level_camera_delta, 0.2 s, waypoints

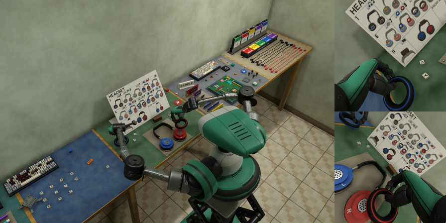R 59 1335 1291, 0 100 1, -84 0 54, 11, tips 15 32 124, 24 57 126, 6 59 126, -10 41 60, -21 41 54. L -313 1353 1168, 0 100 1, 47 1 -89, 12, tips 15 -32 124, 23 -59 125, 6 -58 125, -10 -41 61, -22 -40 55. Base. Camera 1426, 0 70 72, 100 0 0

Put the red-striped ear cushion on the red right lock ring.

R489496477500500500489t501508499i499496499m500497499r500500500l500500500 L500498500500500500488t500496499i500502499m500501500r500500500l500500500 B500500500
